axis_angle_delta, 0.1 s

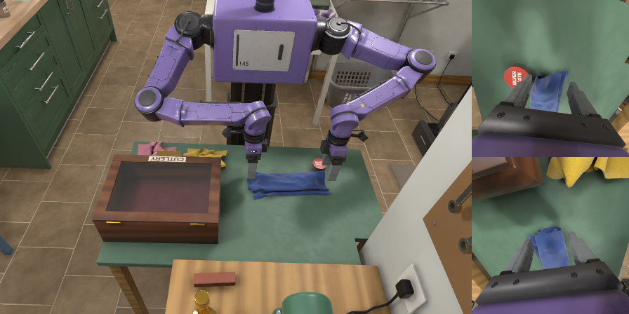R 404 -29 73, 15 -1 -99, -99 0 -15, 70. L 406 243 74, 15 0 -99, 99 0 15, 71. Base. Camera 1150 -117 931, -68 3 -73, 0 100 4

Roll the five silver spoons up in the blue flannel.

right position: 0.1 3.2 1.0; rotation: 0.05 1.00 0.00 8.1; gripper: 8.1
left position: 0.0 -3.0 1.0; rotation: 0.05 1.00 0.00 8.1; gripper: 8.1
base: 0.0 0.0 0.0
